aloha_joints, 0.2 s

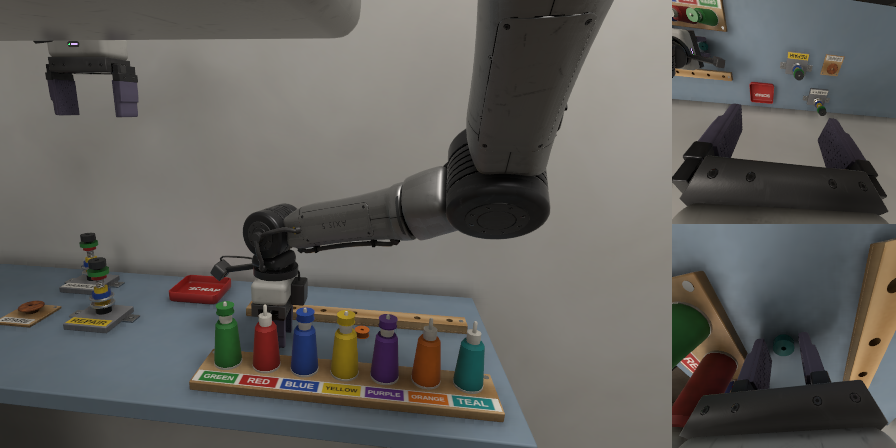R joints 45 10 -90 77 -133 74 -21, 412 21 22, 0 0 -100, 100 8 0, 36. L joints 72 66 -74 127 -96 94 -121, 405 302 368, 0 0 -100, 0 100 0, 94. Torso joints 592. Base. Camera -161 -188 378, 94 19 -27, 20 -98 2
[1.256, 1.158, -1.294, 2.211, -1.677, 1.636, -2.108, 1.00, 0.784, 0.172, -1.574, 1.349, -2.321, 1.296, -0.360, 0.38, 0.592, 0.000, 0.000, 0.000]

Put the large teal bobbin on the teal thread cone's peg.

[1.256, 1.158, -1.294, 2.211, -1.678, 1.636, -2.108, 1.00, 0.777, 0.165, -1.580, 1.327, -2.324, 1.279, -0.372, 0.20, 0.592, 0.000, 0.000, 0.000]
